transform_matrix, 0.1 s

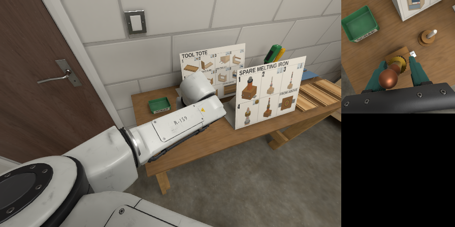R 811 -47 135, 38 -15 -92, -39 -92 -1, 47. Base. Head -25 50. Camera 512 163 557, 58 -27 -77, -42 -91 0
matrix: 0.843 -0.386 0.375 0.811 -0.357 -0.922 -0.148 -0.047 0.403 -0.009 -0.915 0.135; gripper: 0.047
base: 0.000 0.000 0.000
head: -0.429 0.874

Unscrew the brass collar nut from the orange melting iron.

matrix: 0.677 -0.672 0.300 0.812 -0.615 -0.741 -0.271 -0.045 0.404 0.000 -0.915 0.135
head: -0.431 0.874
